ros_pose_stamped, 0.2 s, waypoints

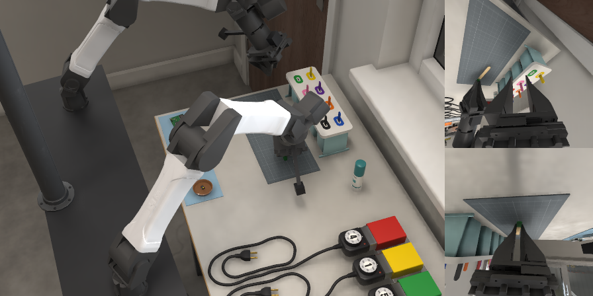R 520 -64 25, 15 61 -77, -96 26 2, 9. L 566 139 131, 43 -29 -86, 78 60 19, 27. Camera 79 -955 1171, 20 63 -75, 94 -35 -5
right_pose: {position: {x: 0.5199, y: -0.0641, z: 0.0245}, orientation: {x: -0.569, y: 0.751, z: 0.212, w: 0.261}}
right_gripper: {position: 0.0089}
left_pose: {position: {x: 0.5658, y: 0.1385, z: 0.1308}, orientation: {x: 0.448, y: 0.853, z: -0.029, w: 0.266}}
left_gripper: {position: 0.0269}

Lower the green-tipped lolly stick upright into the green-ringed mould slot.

right_pose: {position: {x: 0.4864, y: -0.0301, z: 0.0344}, orientation: {x: -0.597, y: 0.728, z: 0.222, w: 0.253}}
right_gripper: {position: 0.0040}
left_pose: {position: {x: 0.5659, y: 0.1385, z: 0.1308}, orientation: {x: 0.448, y: 0.853, z: -0.029, w: 0.267}}
